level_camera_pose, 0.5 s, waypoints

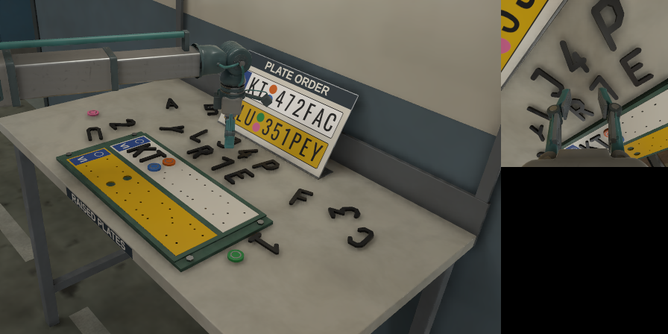R -9 659 1255, 0 100 0, 4 0 -100, 47. Camera 710, 4 51 86, 100 -7 0
R498665564500600500504500400047

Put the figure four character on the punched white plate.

R510667567500600500526500403047
